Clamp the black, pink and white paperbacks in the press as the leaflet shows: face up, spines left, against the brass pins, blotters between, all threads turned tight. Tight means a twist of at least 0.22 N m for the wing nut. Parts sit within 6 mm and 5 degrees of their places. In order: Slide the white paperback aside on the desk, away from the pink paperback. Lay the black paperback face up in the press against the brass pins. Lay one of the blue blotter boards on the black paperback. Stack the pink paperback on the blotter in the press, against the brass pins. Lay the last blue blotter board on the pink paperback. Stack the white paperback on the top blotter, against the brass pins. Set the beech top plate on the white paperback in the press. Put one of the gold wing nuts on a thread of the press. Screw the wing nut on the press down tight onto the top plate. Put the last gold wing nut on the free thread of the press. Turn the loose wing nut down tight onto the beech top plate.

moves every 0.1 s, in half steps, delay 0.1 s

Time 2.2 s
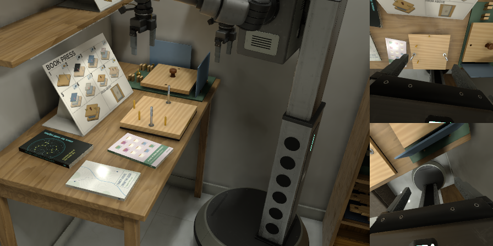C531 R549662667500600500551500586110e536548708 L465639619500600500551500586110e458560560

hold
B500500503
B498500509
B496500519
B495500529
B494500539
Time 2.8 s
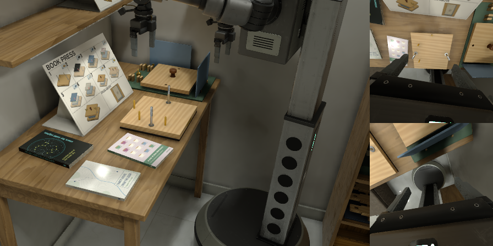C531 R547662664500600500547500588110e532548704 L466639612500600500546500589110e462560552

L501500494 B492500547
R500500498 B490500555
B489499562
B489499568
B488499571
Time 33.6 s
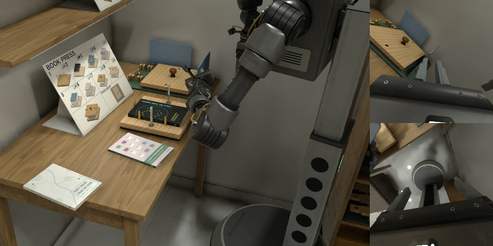C531 R568662635500600500553500585110e556548677 L523671649508510599590457497020e520661517

L503488545488524531500
L503488545488524531500
L500490544487524529500
L503488545487524529500
L502488543489524528500
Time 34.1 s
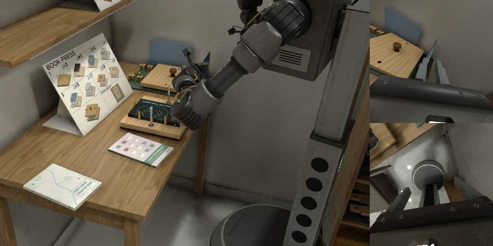C531 R568662635500600500553500585110e556548677 L523668660523524594596480481020e506652531

L501490539489522528500
L500494529492516521500e466458547
L501496518495510512500
L500498508497506505500
hold
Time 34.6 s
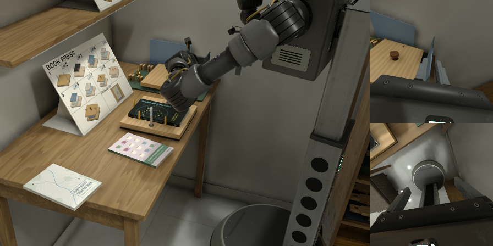C531 R568662635500600500553500585110e556548677 L523667667531533589595493470020e499644542

hold
hold
L500504500
L502510499
L502522499
L504530499
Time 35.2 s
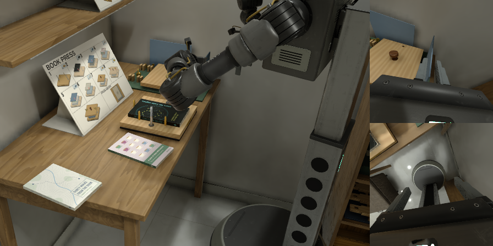C531 R568662635500600500553500585110e556548677 L523669667531534589595493469020e500644542

L504536499
L504536499498500501500
L502528499
L502518499
L502510499
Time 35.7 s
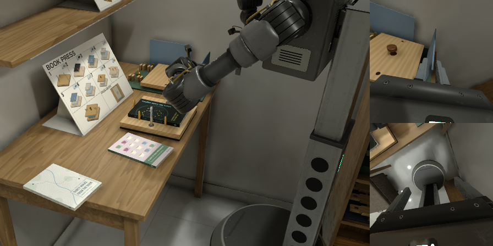C531 R568662635500600500553500585110e556548677 L524676666531534589595493469020e502647542

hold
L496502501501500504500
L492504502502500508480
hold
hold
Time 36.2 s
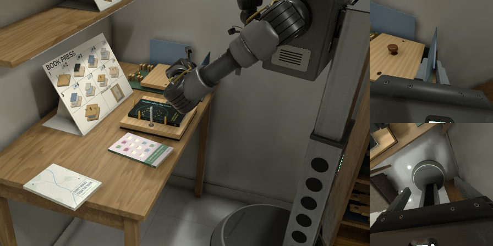C531 R568662635500600500553500585110e556548677 L523677667530535589595496469014e502647542

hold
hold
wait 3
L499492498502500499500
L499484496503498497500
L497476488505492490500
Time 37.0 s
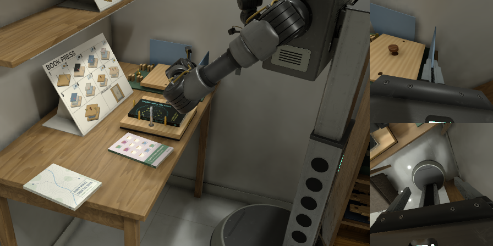C531 R568662635500600500553500585110e556548677 L523676666530534589595496469004e502647542

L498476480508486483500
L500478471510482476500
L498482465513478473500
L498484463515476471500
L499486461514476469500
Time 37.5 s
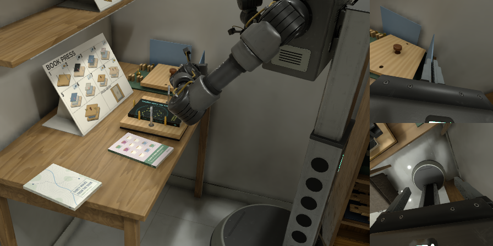C531 R568662635500600500553500585110e556548677 L522671659520521596597480484004e509654530

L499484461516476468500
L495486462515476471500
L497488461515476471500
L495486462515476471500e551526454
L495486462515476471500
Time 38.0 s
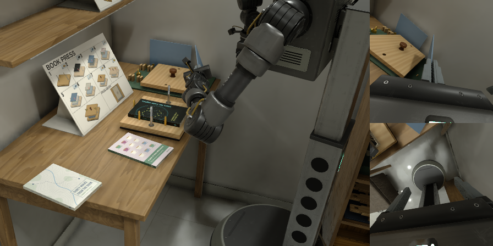C531 R568662635500600500553500585110e556548677 L521668650503506600590456500003e522662517

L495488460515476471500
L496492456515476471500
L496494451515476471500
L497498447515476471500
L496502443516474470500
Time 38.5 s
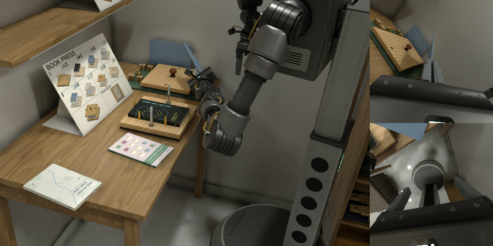C531 R568662635500600500553500585110e556548677 L520666638483497598575434511003e537667507

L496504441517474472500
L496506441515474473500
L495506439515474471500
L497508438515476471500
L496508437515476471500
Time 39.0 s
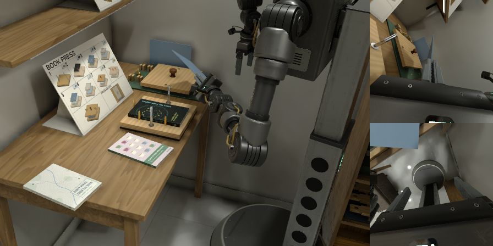C531 R568662635500600500553500585110e556548677 L519667623460492591553417516003e555669497

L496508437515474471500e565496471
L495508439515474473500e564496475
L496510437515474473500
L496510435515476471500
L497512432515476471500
